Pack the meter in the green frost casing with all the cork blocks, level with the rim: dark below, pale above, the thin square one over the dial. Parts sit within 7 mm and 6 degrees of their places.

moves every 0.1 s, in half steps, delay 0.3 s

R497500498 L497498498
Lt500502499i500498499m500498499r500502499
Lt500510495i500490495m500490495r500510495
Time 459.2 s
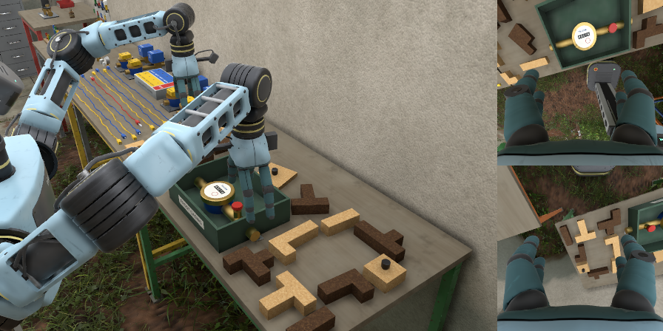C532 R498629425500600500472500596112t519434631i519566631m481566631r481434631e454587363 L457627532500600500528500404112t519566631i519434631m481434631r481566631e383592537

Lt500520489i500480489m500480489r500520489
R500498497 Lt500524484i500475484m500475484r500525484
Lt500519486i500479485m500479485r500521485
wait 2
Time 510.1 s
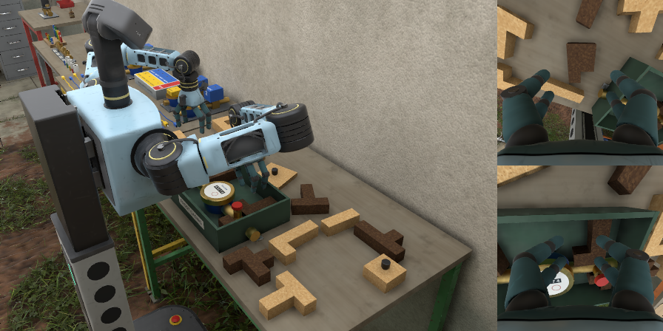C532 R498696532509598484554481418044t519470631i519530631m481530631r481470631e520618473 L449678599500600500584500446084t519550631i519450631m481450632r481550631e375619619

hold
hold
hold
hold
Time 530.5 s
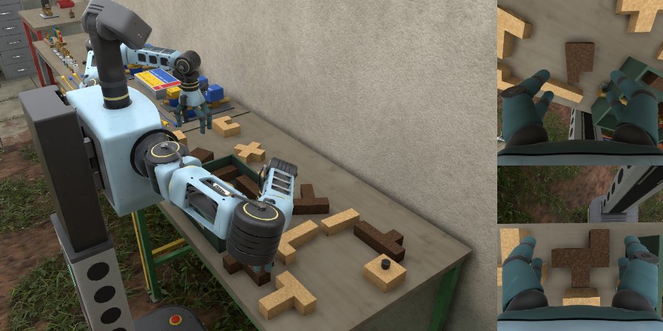C532 R494702461461589475446500584112t519431629i519569629m481569629r481431629e500634402 L450678599500600500584500446084t519550631i519450631m481450631r481550631e376618619

hold
hold
hold
Rt500511502i500488502m500489502r500511502
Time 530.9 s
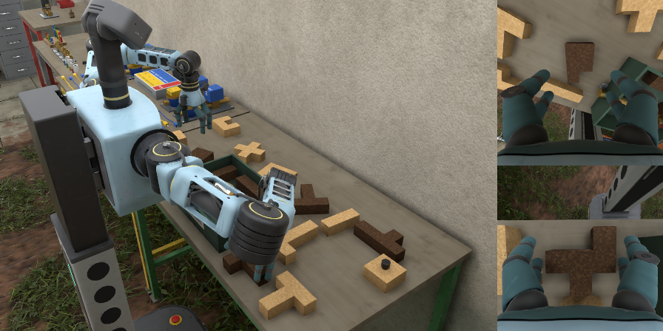C532 R495707461462589475446500584112t519431629i519569629m481569629r481431629e501634403 L450678599500600500584500446084t519550631i519450631m481450631r481550631e376618619

hold
Rm500492501r500508501
Rt500502501i500499501m500497501r500503501
Rt500505502i500492503m500488504r500512504
Rt500512503i500483504m500478505r500522505
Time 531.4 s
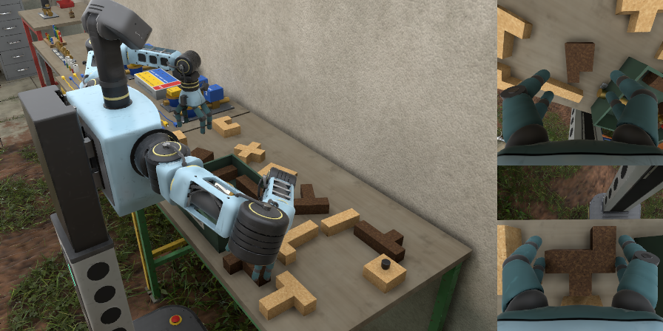C532 R495707461462589476446500584104t519440631i519560631m481563630r481437630e501634403 L450678599500600500584500446084t519550631i519450631m481450631r481550631e376618619

Rt500519502i500471502m500467504r500533504
Rt500523501i500464499m500457502r500543502
Rt500515500i500474498m500459502r500541502
Rt500484497i500523496m500495500r500505500
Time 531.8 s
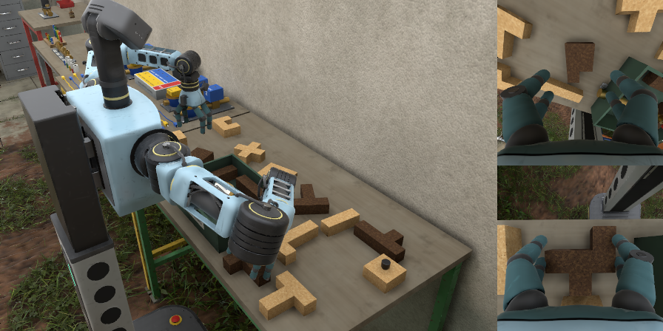C532 R495706461462589476446500584078t519452634i519545635m481562631r481438631e501634403 L450678599500600500584500446084t519550631i519450631m481450631r481550631e376618619

hold
Rm500493500r500506500
Rm500491501r500508501
Rr500510502
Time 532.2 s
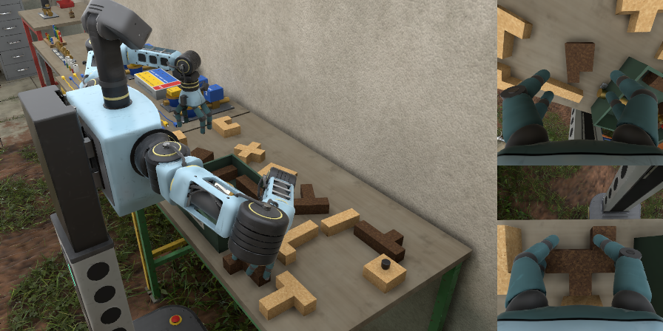C532 R495706461462589476446500584063t519456633i519535634m481563630r481438630e501634403 L450678599500600500584500446084t519550631i519450631m481450631r481550631e376618619

Rm500490502r500511502
Rm500489502r500512502
Rm500488503r500513503
Rm500487503r500513503
Rm500485503r500514503
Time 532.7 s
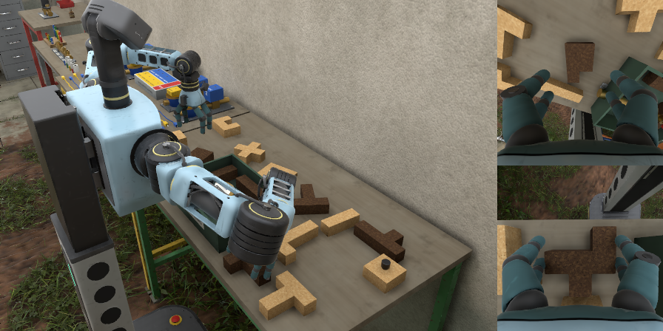C532 R495707461462589476446500584098t519443631i519557631m481563629r481438629e501634403 L450678599500600500584500446084t519550631i519450631m481450631r481550631e376618619

Rr500515503
R498494499m500483504r500516504
R499464502500498500500m500482504r500517504
R502432507503494500500m500481504r500518504
R515402529516470499500m500481504r500519504
R529392555531444499500m500480504r500520504
R532404580542416497500m500479504r500521504
R529424593548398494500m500478504r500522504
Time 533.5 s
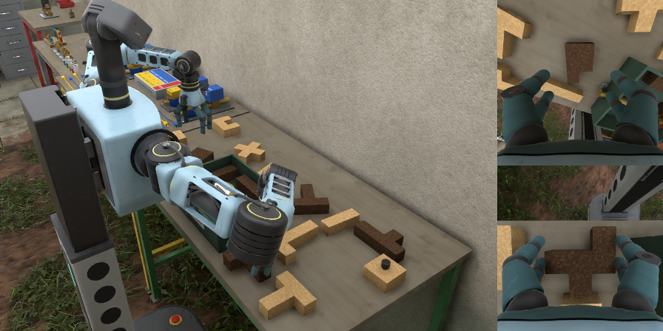C532 R495702461462589476445499583098t519443631i519557631m481562630r481438629e501634402 L450678599500600500584500446084t519550631i519450631m481450631r481550631e376618619

R520448599547388491500m500477504r500523504e550472556
R514462599547384488500r500524504e545470557
R510470599542382484500m500476504r500525504e542470563
R507474599537380481500m500475504r500526504e540472566
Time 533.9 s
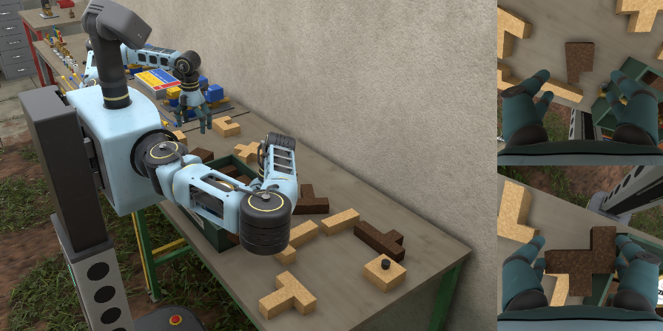C532 R500686473473594481417487554098t519443631i519557631m481562630r481438630e506630407 L450678599500600500584500446084t519550631i519450631m481450631r481550631e376618619

R504476599530380478500m500474504r500526504
R503476598527378475500m500473504r500527504
R498480594520378470500m500472504r500528504
R496484590517378468500m500471504r500529504
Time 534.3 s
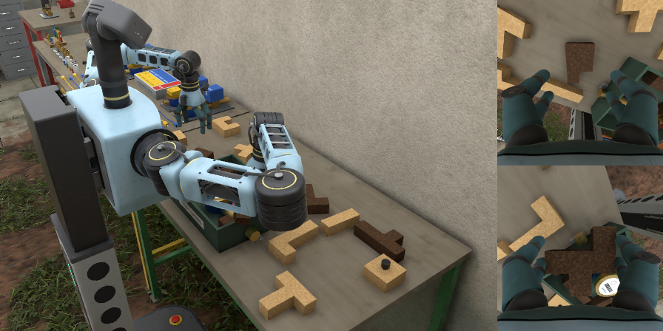C532 R503680491492599493403490478098t519443631i519557631m481562630r481438630e515624420 L450678599500600500584500446084t519550631i519450631m481450631r481550631e376618619

R494492586511380463500m500470504r500530504e523480575
R492496582505380461500m500469503
R490504578500382457500m500468503r500531503
R488508574495382454500r500532503
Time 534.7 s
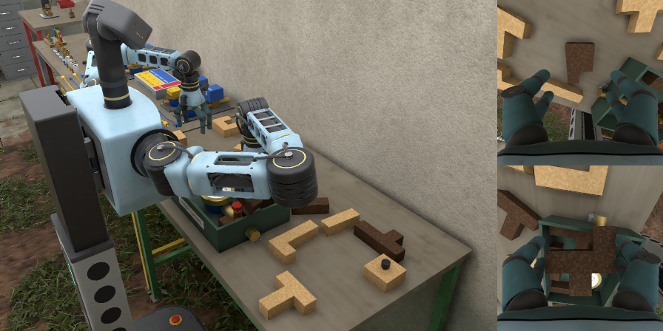C532 R503677507509600505440509420098t519443631i519557631m481562630r481438630e520621433 L450678599500600500584500446084t519550631i519450631m481450631r481550631e376618619

R487516566489386451500m500467503r500533503e510488573
R487522556487392452500m500466503r500534503e506488565
R488526539488416460500m500465502
R492526524490442470500m500464502r500535502
